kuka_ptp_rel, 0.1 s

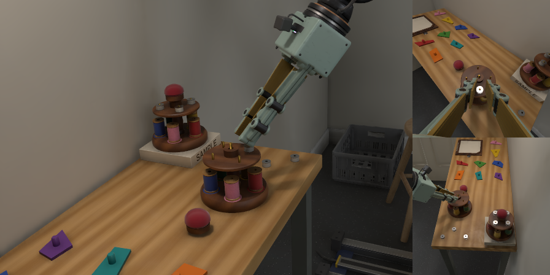R joints 34 49 116 -154 25 -10, 732 -547 135, 40 -49 -77, -78 -63 0, 25. Torso joints 160. Camera 1490 -179 487, -78 -48 -39, -49 87 -9

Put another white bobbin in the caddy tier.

PTP_REL {A1 0.35, A2 -0.19, A3 1.36, A4 0.88, A5 1.16, A6 0.58}
GRIP(35.3)
